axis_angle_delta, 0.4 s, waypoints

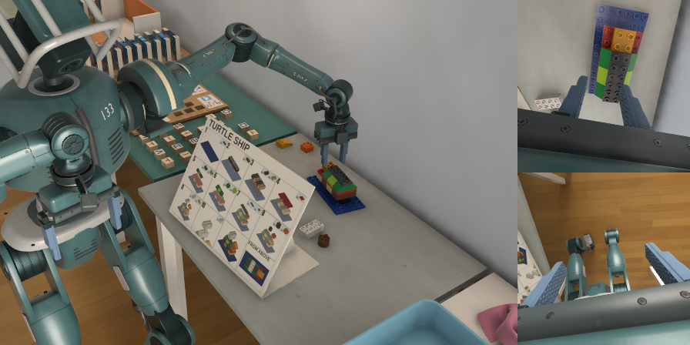R 330 -124 1112, 0 0 -100, 0 -100 0, 110. L 257 663 890, 0 1 -100, 43 90 1, 45. Base. Camera 1105 -446 1795, -59 57 -57, 69 73 1

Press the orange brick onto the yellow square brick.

right position: 0.0 0.0 0.0
left position: -0.8 -0.3 0.4; rotation: -0.03 -0.02 -1.00 30.5
